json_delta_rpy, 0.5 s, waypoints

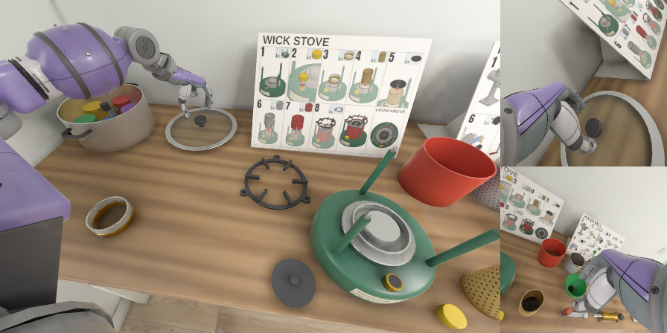R 453 -339 1153, 0 0 -100, 100 10 0, 40, tips 15 19 125, 24 74 125, 7 74 125, -10 40 66. L 531 473 935, 0 0 -100, -99 16 0, 63, tips 14 -8 124, 21 -86 125, 4 -85 125, -10 -44 55. Base. Head 33 48. Camera 165 43 1270, 56 36 -74, 54 -84 0

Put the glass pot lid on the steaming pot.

{"right": {"position": {"x": 0.1, "y": 0.2, "z": 0.1}, "grip": 0.41, "thumb": {"thumb_x": 0.1, "thumb_y": 0.0, "thumb_z": 0.0}, "ring": {"ring_x": 0.0, "ring_y": 0.1, "ring_z": -0.4}}, "left": {"position": {"x": 0.1, "y": -0.1, "z": -32.2}, "grip": 0.56, "thumb": {"thumb_x": 1.8, "thumb_y": -7.5, "thumb_z": 0.0}, "index": {"index_x": 2.5, "index_y": 3.6, "index_z": 0.0}, "middle": {"middle_x": 2.5, "middle_y": 3.5, "middle_z": 0.0}, "ring": {"ring_x": 0.1, "ring_y": 3.5, "ring_z": 11.1}}, "base": {"forward": -0.1, "left": 0.0, "turn_left": 0.0}}
